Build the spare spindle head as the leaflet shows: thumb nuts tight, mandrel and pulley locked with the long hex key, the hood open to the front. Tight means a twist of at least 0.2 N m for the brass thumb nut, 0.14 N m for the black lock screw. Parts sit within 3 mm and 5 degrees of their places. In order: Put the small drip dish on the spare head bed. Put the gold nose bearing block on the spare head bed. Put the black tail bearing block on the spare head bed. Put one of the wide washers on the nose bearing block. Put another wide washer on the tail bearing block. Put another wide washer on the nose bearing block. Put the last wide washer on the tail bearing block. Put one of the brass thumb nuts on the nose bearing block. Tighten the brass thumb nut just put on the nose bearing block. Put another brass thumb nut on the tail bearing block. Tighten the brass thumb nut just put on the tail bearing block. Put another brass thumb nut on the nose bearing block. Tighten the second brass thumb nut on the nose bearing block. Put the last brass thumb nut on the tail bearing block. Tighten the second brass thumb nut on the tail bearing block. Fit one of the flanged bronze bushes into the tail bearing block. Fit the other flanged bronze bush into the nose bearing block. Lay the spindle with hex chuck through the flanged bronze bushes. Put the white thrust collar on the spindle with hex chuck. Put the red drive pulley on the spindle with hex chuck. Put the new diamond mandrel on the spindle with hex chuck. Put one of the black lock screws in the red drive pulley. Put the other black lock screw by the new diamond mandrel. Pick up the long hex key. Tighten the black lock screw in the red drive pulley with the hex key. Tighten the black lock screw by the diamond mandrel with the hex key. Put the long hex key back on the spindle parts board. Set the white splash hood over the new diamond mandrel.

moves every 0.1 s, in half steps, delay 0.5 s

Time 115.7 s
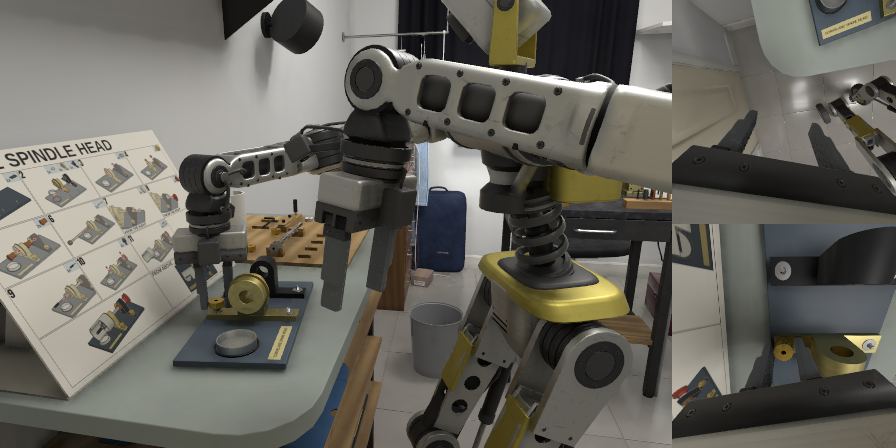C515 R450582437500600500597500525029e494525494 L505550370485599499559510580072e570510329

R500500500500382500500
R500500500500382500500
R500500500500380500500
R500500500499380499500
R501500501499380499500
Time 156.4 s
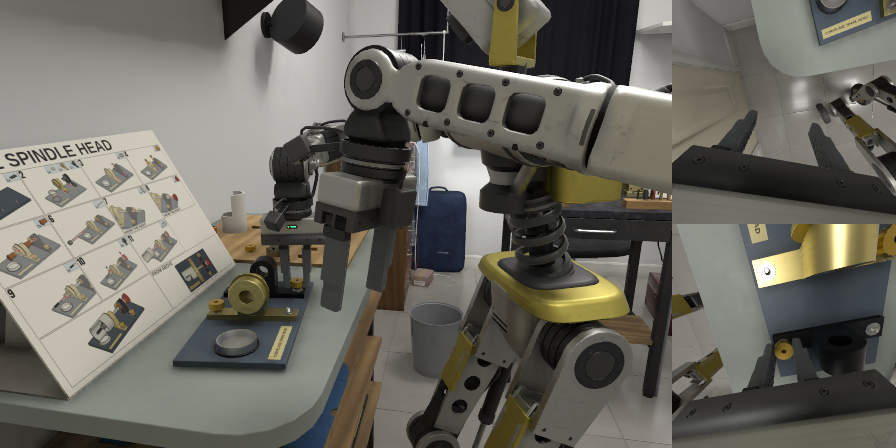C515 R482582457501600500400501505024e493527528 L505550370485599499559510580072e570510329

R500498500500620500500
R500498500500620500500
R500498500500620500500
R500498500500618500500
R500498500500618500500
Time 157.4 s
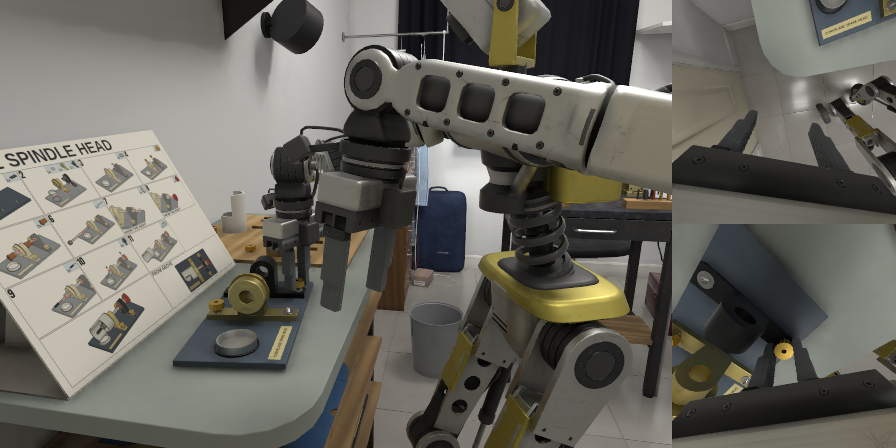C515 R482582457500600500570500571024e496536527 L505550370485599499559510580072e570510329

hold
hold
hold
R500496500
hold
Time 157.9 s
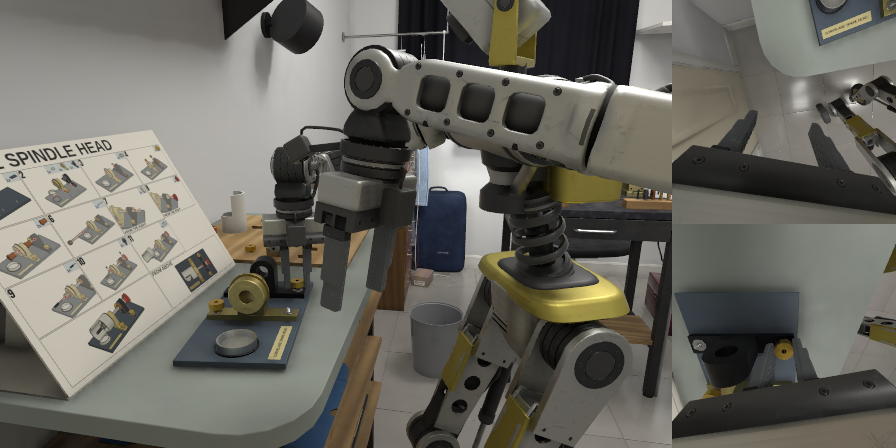C515 R482582457500600500599500514024e497540526 L505550370485599499559510580072e570510329

hold
R500496500500452500510
R500496500500404500505
R500496500500382500500
R500500500500380500500
R500500500500380500500
R501502501500382500500
R500500500500382500500
R500500500500380500500
R500500500500380500500
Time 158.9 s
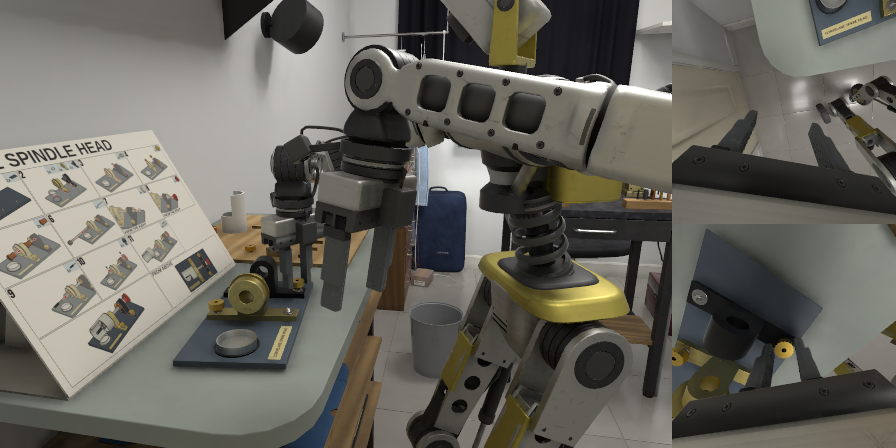C515 R482581457500600500577500564029e496537527 L505550370485599499559510580072e570510329

R500500500500380500500
R500500500500380500500
R500500500500382500500
R500500500501382499500
R500500500501380499500
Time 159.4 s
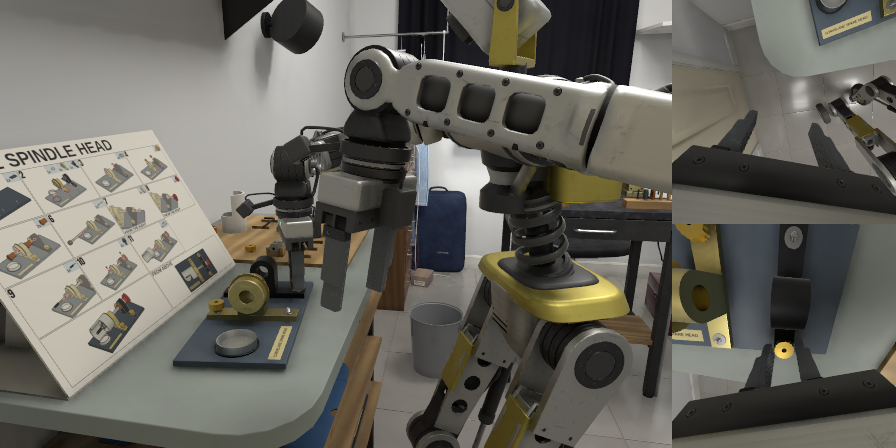C515 R482582457500600500467500594029e494531528 L505550370485599499559510580072e570510329

R500500500500380500500
R500500500500380500500
R500500500500380500500
R500500500500382500500
R500500500499382499500
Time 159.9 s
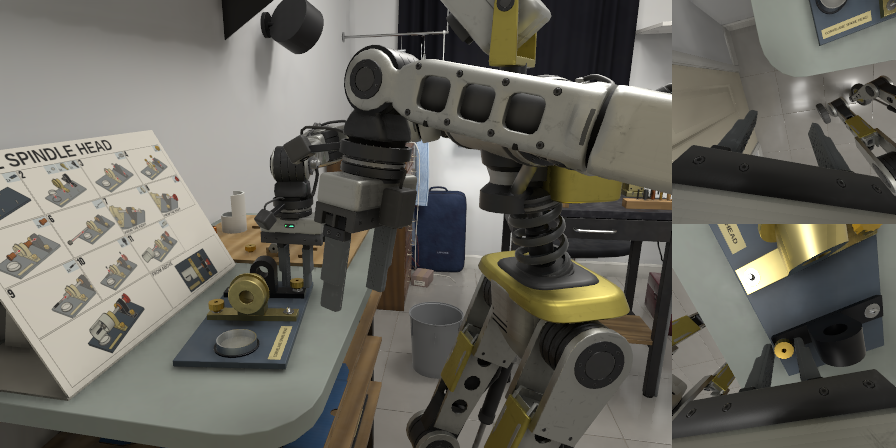C515 R482582457500600500403500525029e493527528 L505550370485599499559510580072e570510329

R500498500500380500500
R500500500501380499500
R500500500501380499500
R500500500500382500500
R500500500500382500500
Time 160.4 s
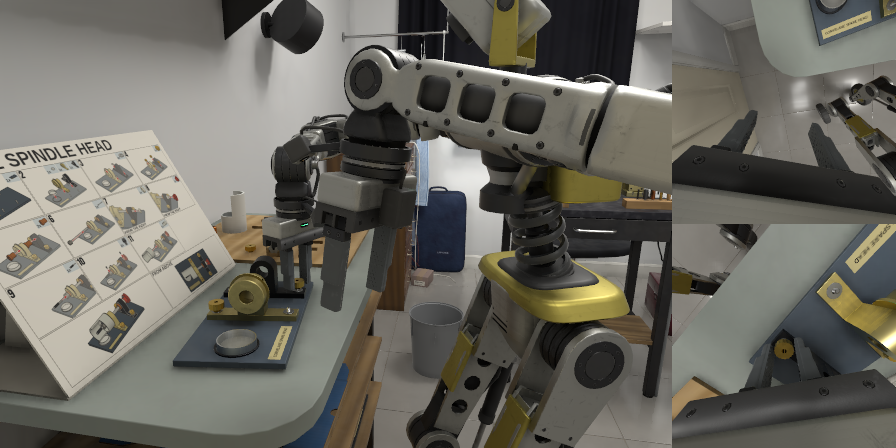C515 R482582457500600501442500419029e492523528 L505550370485599499559510580072e570510329

R500500500500380500500
R500500500500388500500
R500500500500430500500
R500500500501482499487
R500500500500544500500
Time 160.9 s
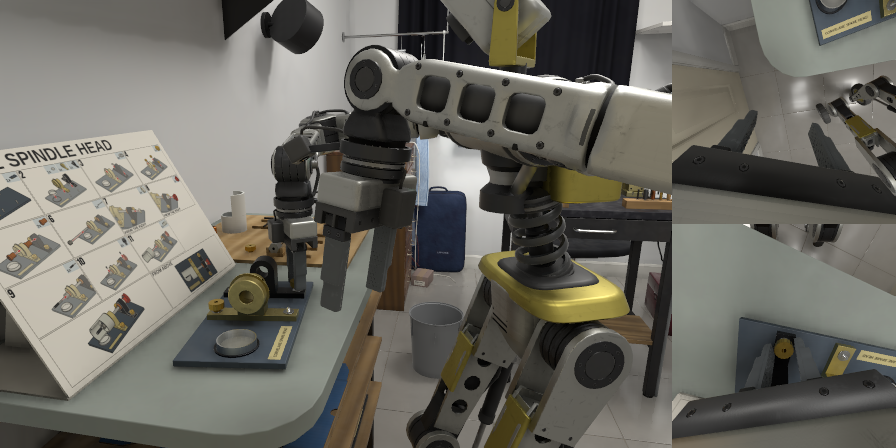C515 R482582457500600501536501407029e492520528 L505550370485599499559510580072e570510329

R500500500500592500500
R500500500500614500500
R500500500500620500500
R500500500500620500500
R500500500500620500500
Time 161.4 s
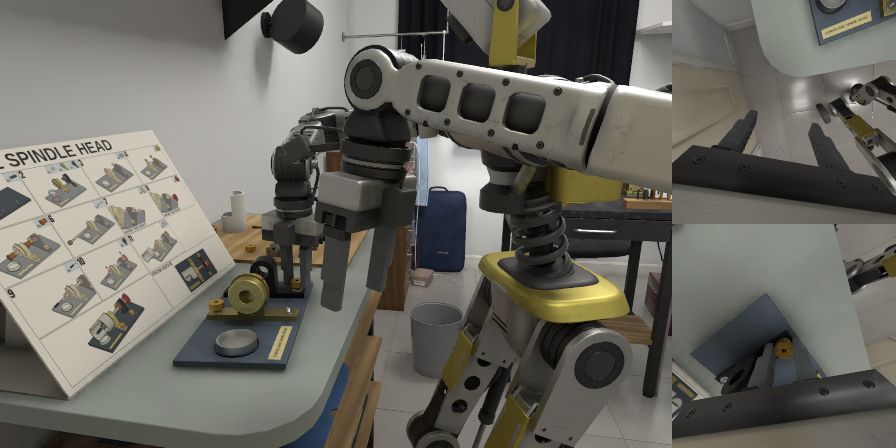C515 R482582457500600500589500454025e491518528 L505550370485599499559510580072e570510329

R500500500500620500500
R500500500500620500500
R500500500501620501500
R500500500501620501500
R500500500500620500500
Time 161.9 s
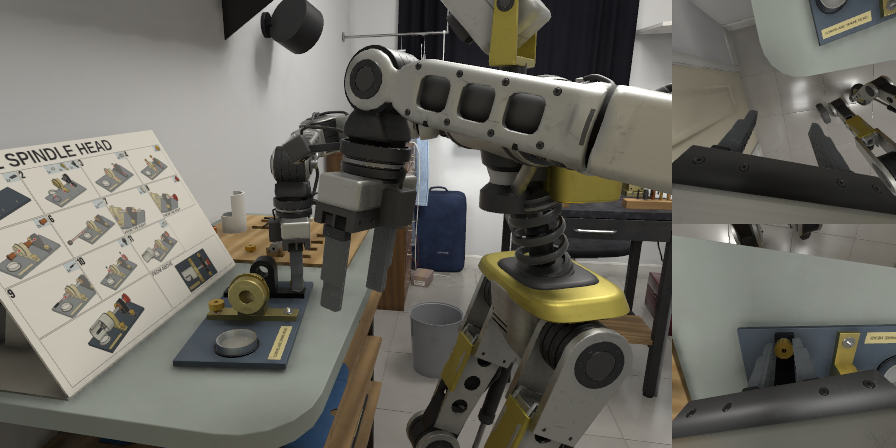C515 R482582457500600501501501400025e492521528 L505550370485599499559510580072e570510329

R500498500500620500500
R500498500500620500500
R500498500500618500500
R500498500501618501500
R500498500501620501500
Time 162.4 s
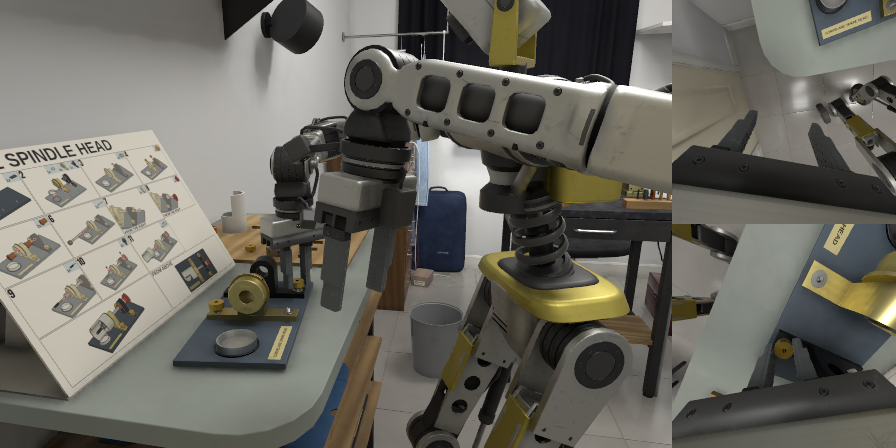C515 R482582457500600501412501453025e492524528 L505550370485599499559510580072e570510329

R500498500501620501500
R500498500501620501500
R500498500501620501500
R500498500501620501500
R500498500501620501500
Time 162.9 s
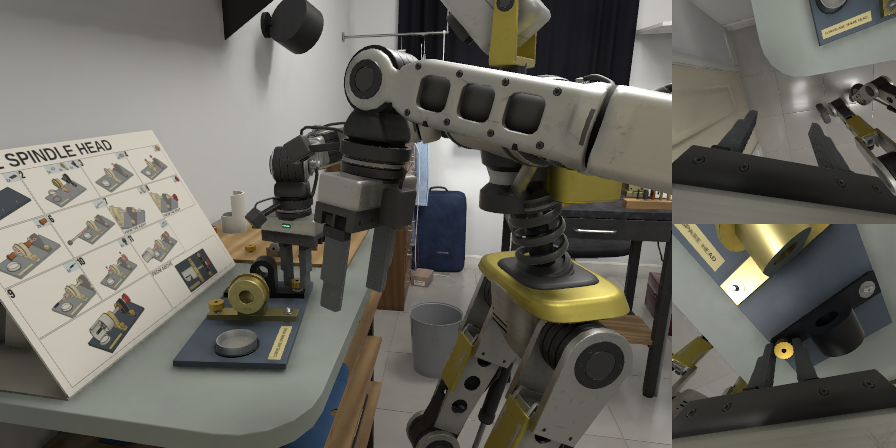C515 R482582457501600500418500557025e493528528 L505550370485599499559510580072e570510329

R500498500501620501500
R500498500501618501500
R500498500500618500500
R500498500500620500500
R500498500500612500500e504512496
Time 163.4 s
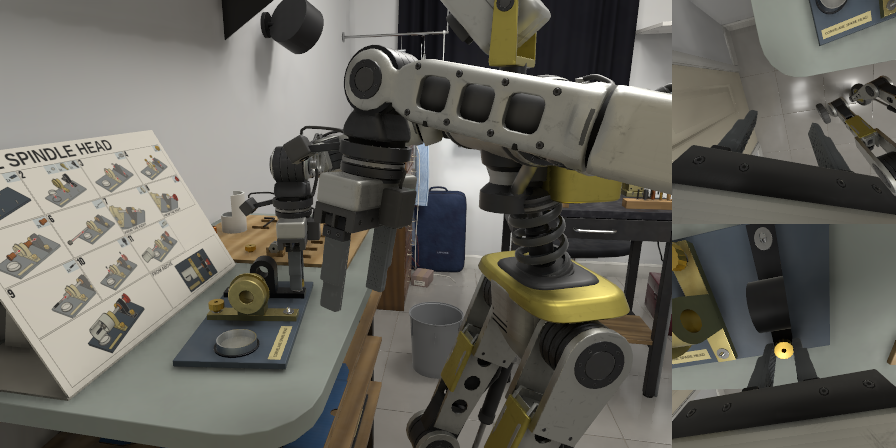C515 R482582457501600500503500600025e495533528 L505550370485599499559510580072e570510329

R500498500500572500500
hold
hold
R500498500500500500500
R500498500500492500510
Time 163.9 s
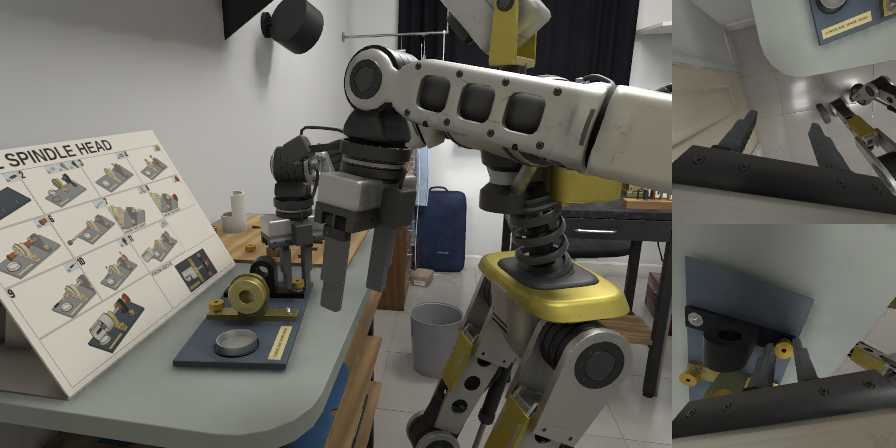C515 R482582457500600500594500534025e496538527 L505550370485599499559510580072e570510329

R500498500500452500504
R500500500500408500500
R500500500500384500500
R500500500500380500500
R501500501500380500500
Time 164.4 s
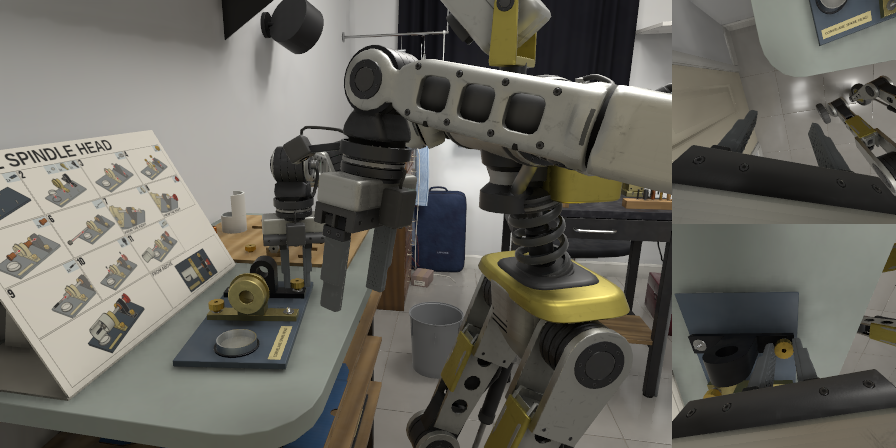C515 R482582457500600500599500514026e497539526 L505550370485599499559510580072e570510329

R500500500500380500500
R500500500500380500500
R500500500500382500500
R500500500500382500500
R500500500500380500500
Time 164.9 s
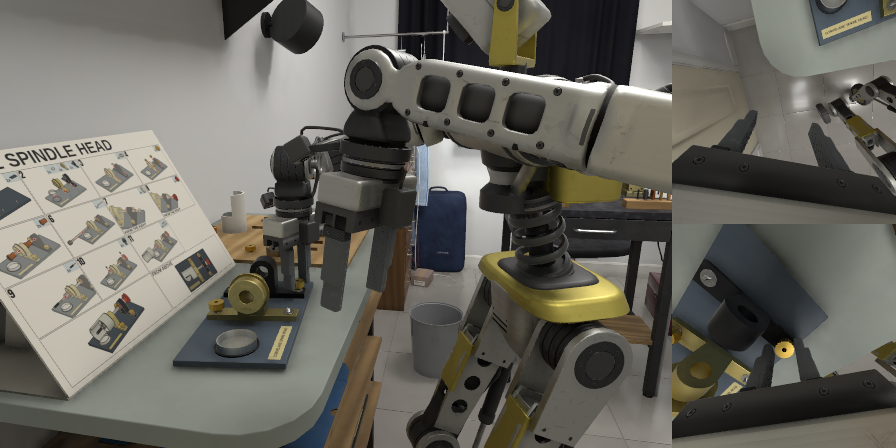C515 R482581457500600500552500585029e495535527 L505550370485599499559510580072e570510329

R500500500500380500500
R500500500500386500500
R500500500501412499500
R500500500500442500500
R500500500500458500500
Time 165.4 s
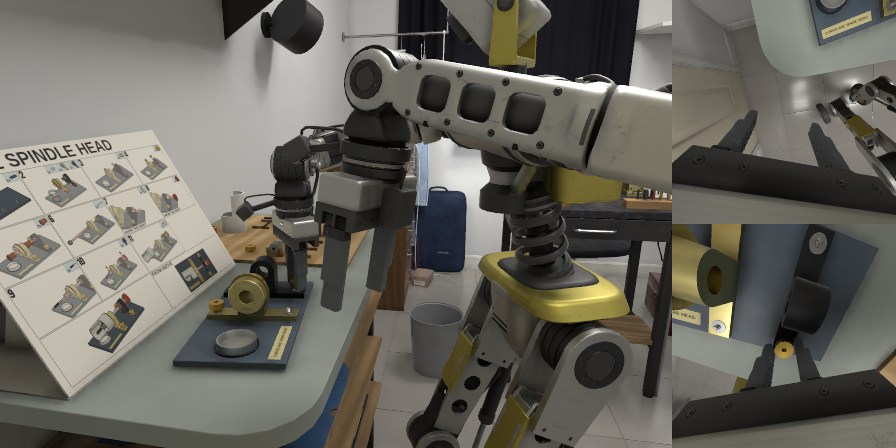C515 R482582457500600500458500591029e494530528 L505550370485599499559510580072e570510329

R501500501500460500500
R500500500500460500500
R500500500500456500500
R500500500500430500500
R500500500500400500500
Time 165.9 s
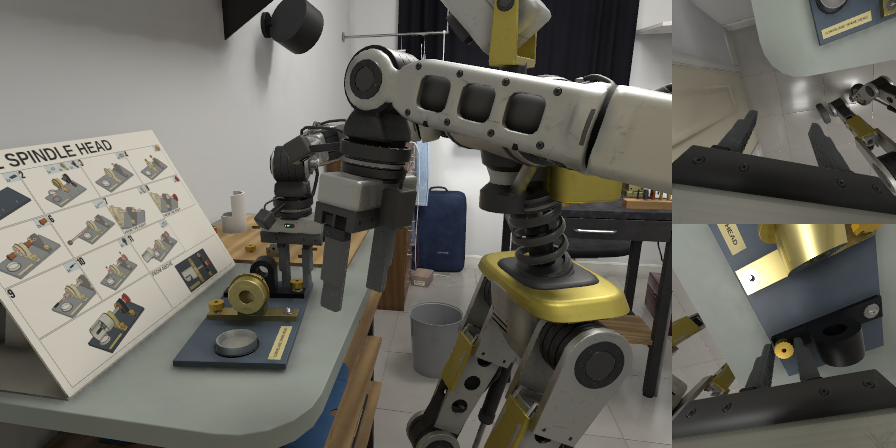C515 R482582457500600500402500522029e493526528 L505550370485599499559510580072e570510329

R500500500500384500500
R500500500501380499500
R500498500501380499500
R500500500500380500500
R500500500500380500500
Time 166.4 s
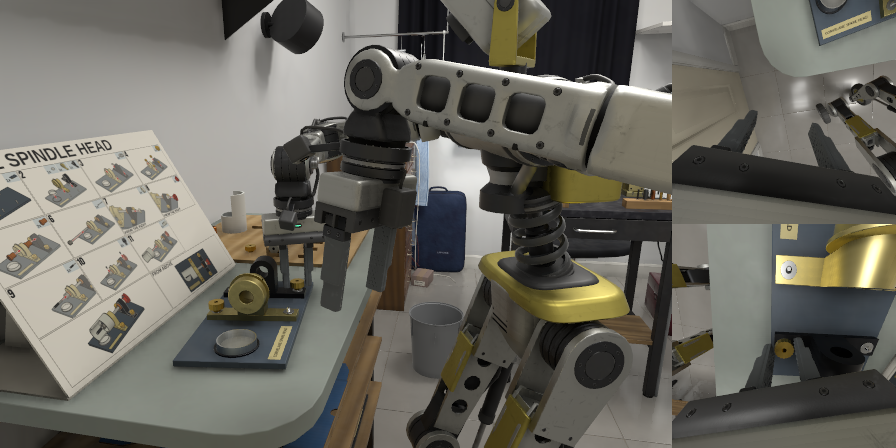C515 R482582457500600500404500471029e493525528 L505550370485599499559510580072e570510329

R500500500500380500500
R500500500501380499500
R500500500501380499500
R499500499500380500500
R500500500500388500500
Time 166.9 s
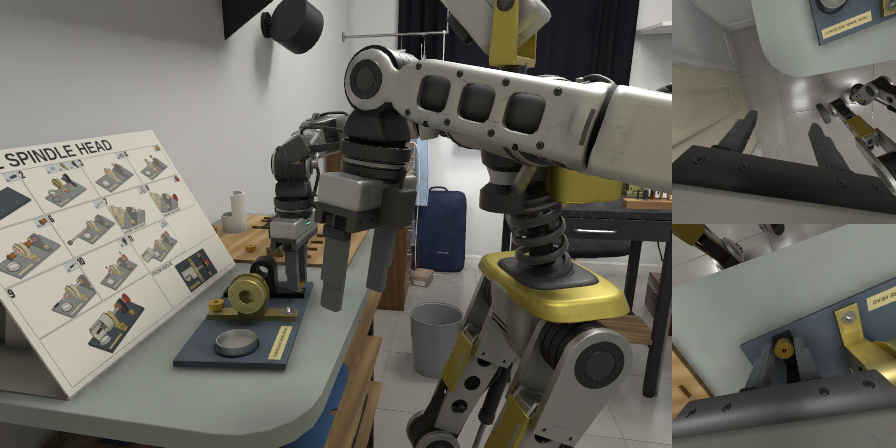C515 R482582457500600501482501402029e492521528 L505550370485599499559510580072e570510329

R500500500500430500500
R500500500500482500488
R500500500500544500500
R500500500500592500500
R500500500500616500500
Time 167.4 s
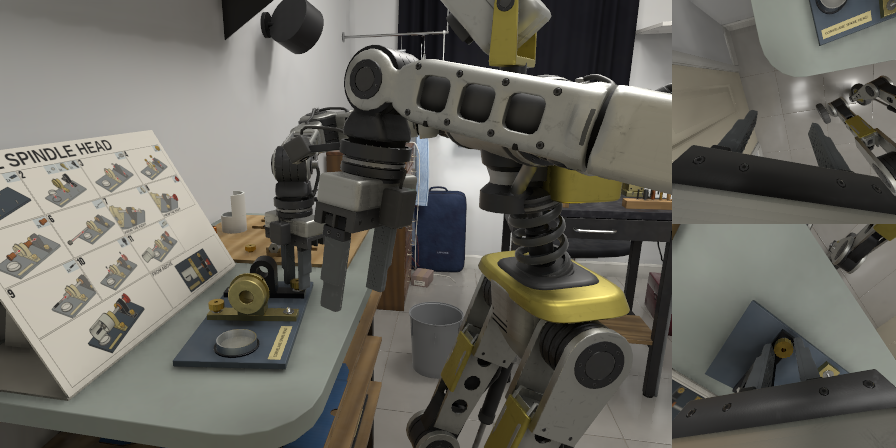C515 R482582457499600500579501439029e491519528 L505550370485599499559510580072e570510329

R500500500500614500500
R500500500500588500490
R500500500500558500500
R500500500500542500500
R500500500500540500500
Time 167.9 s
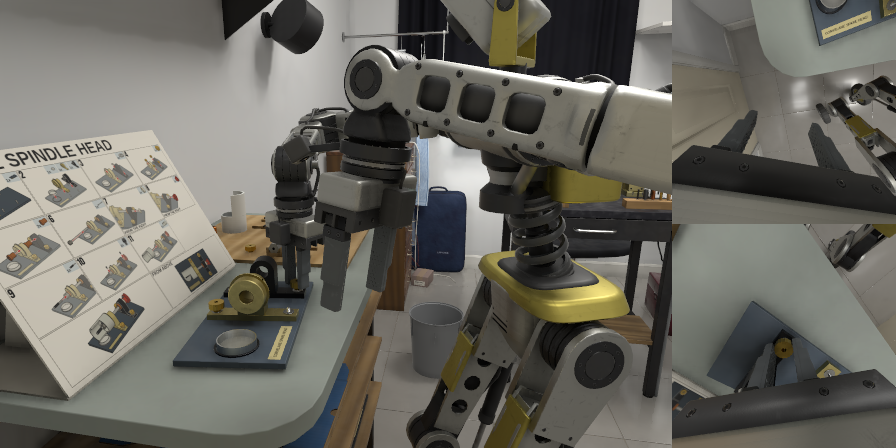C515 R482582457499600501563501422025e491519528 L505550370485599499559510580072e570510329

R500500500500540500500
R500500500500544500500
R500500500500572500500
R500500500499602501500
R500500500499616501500
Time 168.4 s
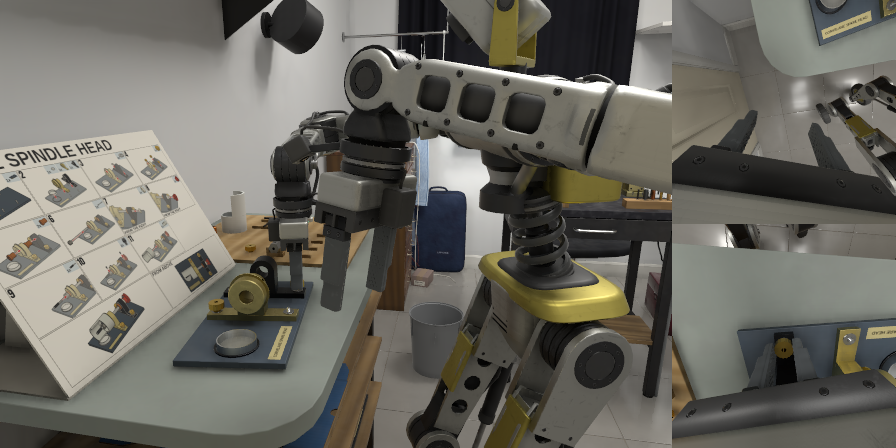C515 R482582457500600501503501400024e492521528 L505550370485599499559510580072e570510329

R500500500500618500500
R500500500500620500500
R500500500499620501500
R500500500501620501500
R500500500501614501500
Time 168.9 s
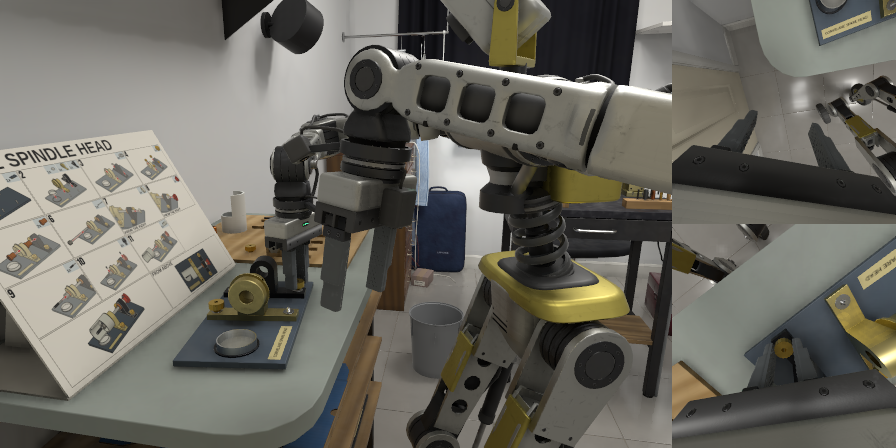C515 R482582457500600501440501420024e492522528 L505550370485599499559510580072e570510329

R500498500500586503500
R500498500500558503500
R500498500500544500500
R500498500500540500500
R500498500501538501500
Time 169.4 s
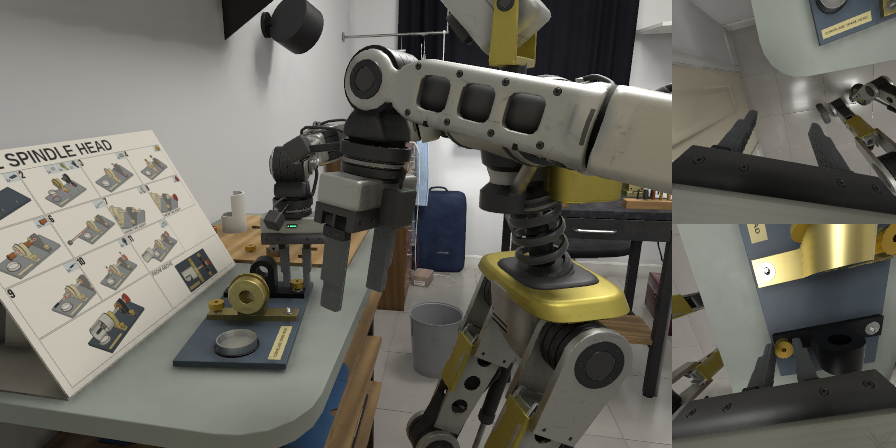C515 R482582457501600501401501516024e493526528 L505550370485599499559510580072e570510329

R500498500501544501500
R500498500500572500500
R500498500501596501500
R500498500501584501500
R500498500500558500500
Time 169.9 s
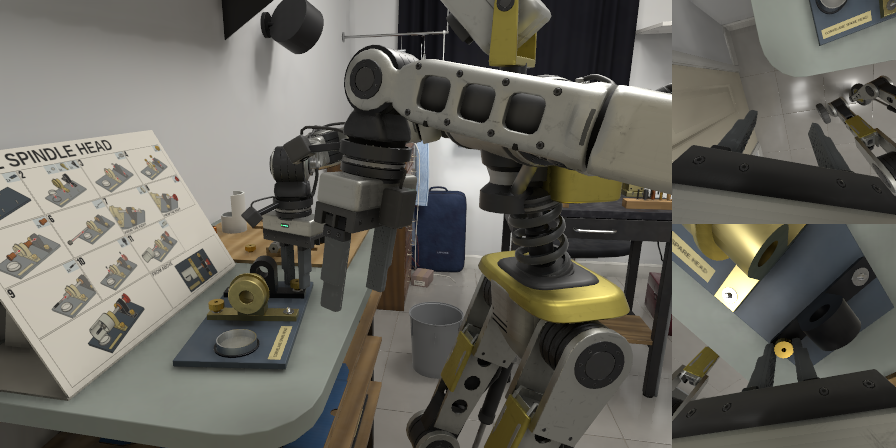C515 R482582457501600500422500562024e493528528 L505550370485599499559510580072e570510329

R500498500500542500500
R500498500501538501500
R500498500501540501500
R500498500500540500500
R500498500500538500500
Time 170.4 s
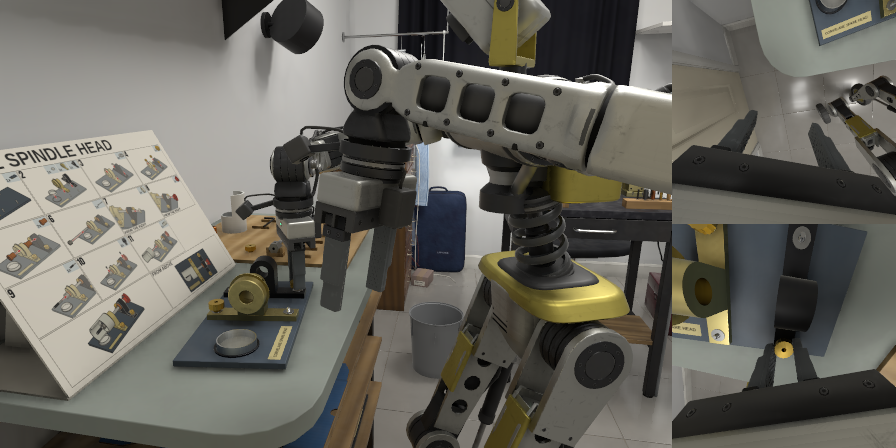C515 R482582457501600500476500597024e494531528 L505550370485599499559510580072e570510329

R500498500500538500500
R500498500500540500500
R500498500500540500500
R500498500500540500500
R500498500500544500500
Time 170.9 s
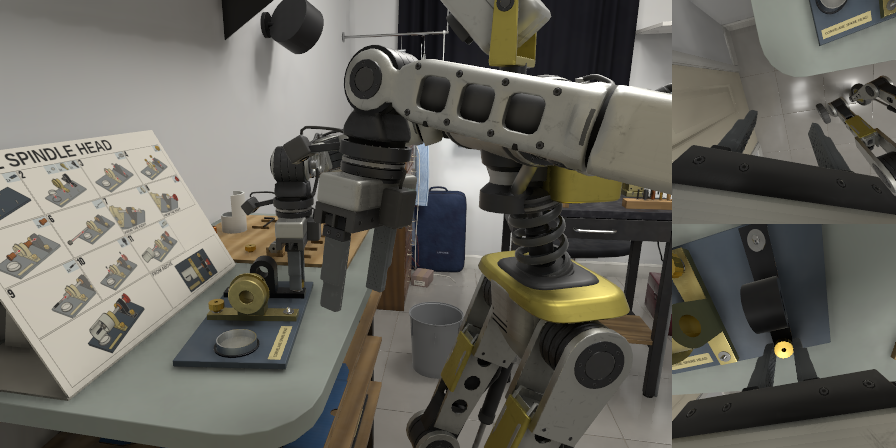C515 R482582457500600500512500599024e495533528 L505550370485599499559510580072e570510329

R500498500501570501500
R500498500501596501500
R500498500500584500500
R500498500500558500500e500502500
R500498500500542500500
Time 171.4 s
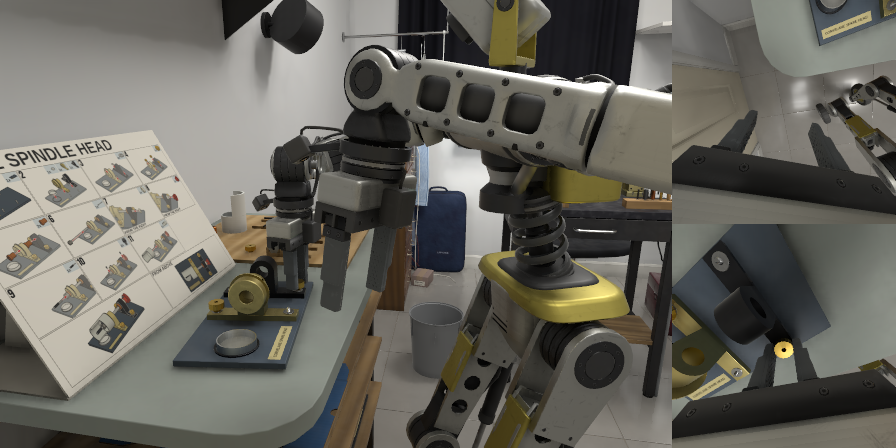C515 R482582457500600500544500590024e495534528 L505550370485599499559510580072e570510329

R500498500500540500500
R500498500500540500500
R500498500500536500500
R500498500500522500500
hold
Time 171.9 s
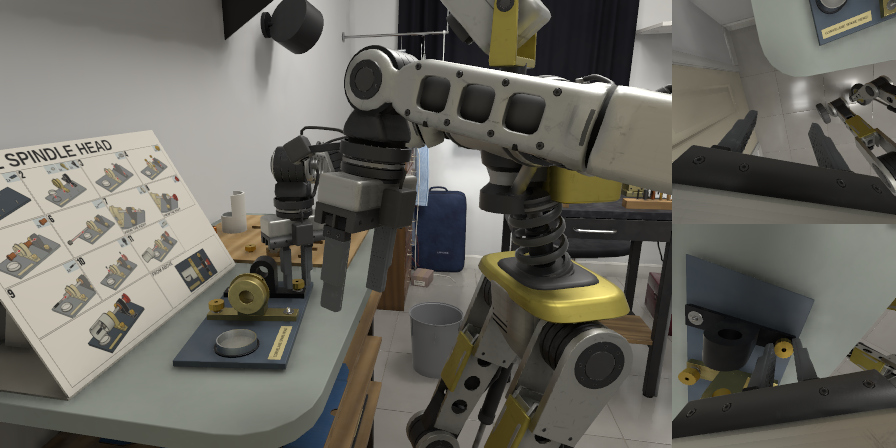C515 R482582457500600500591500541024e496537527 L505550370485599499559510580072e570510329

hold
R500498500500452500510
R500498500500402500505
R500498500500382500500
R500500500500382500500
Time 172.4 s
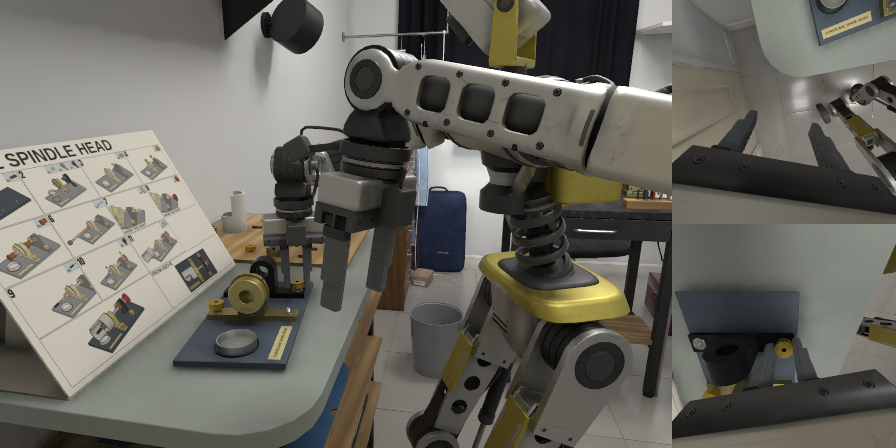C515 R482582457500600500599500514024e496538526 L505550370485599499559510580072e570511329

R500500500500380500500
R500500500500380500500
R500500500500380500500
R501502501501380499500
R500500500501380499500
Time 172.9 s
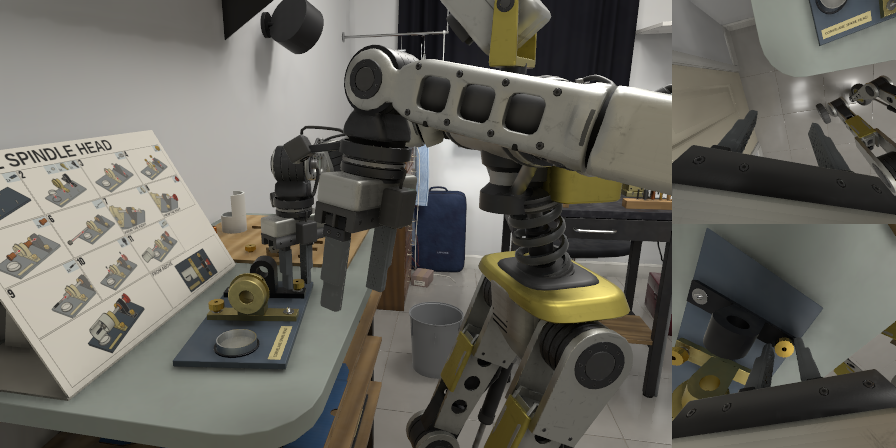C515 R482582457500600500569500572029e495535527 L505550370485599499559510580072e570511329

R500500500500380500500
R500500500500382500500
R500500500499382499500
R500500500499380499500
R499500501500380500500
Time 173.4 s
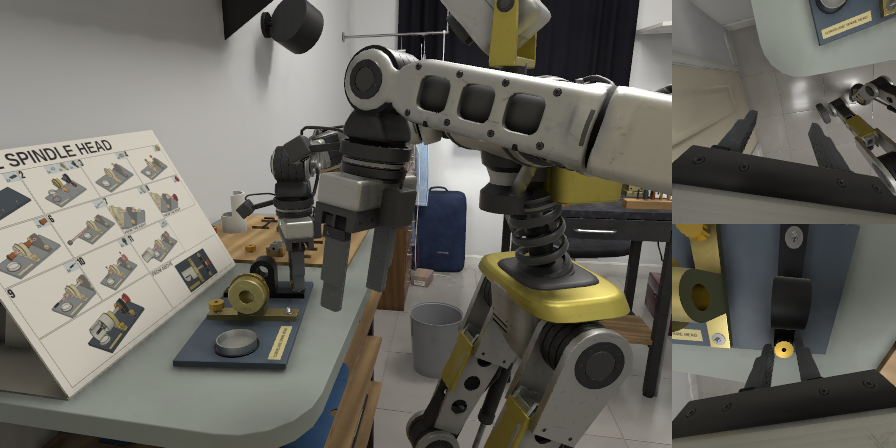C515 R482582457500600500477500597029e494530528 L505550370485599499559510580072e570511329

R500500500500380500500
R500498500500380500500
R500500500500380500500
R500500500500380500500
R500500500501380499500
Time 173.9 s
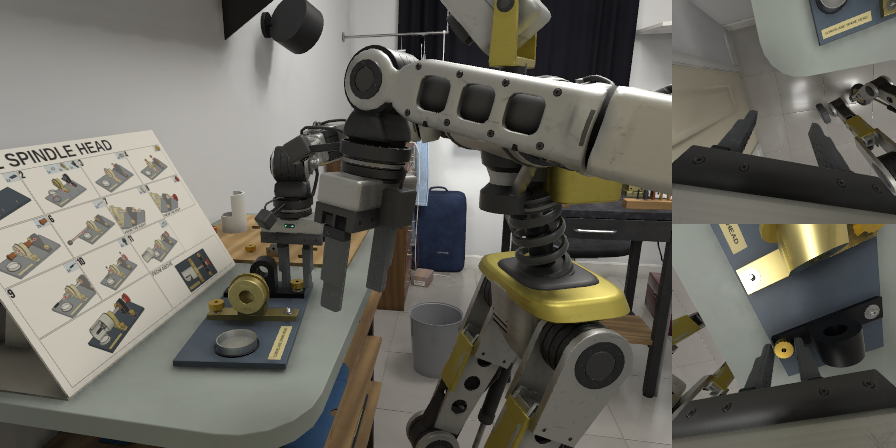C515 R482582457500600500401500513029e493526528 L505550370485599499559510580072e570511329

R500500500501382499500
R500500500500382500500
R500498500500380500500
R500500500500380500500
R500500500500380500500
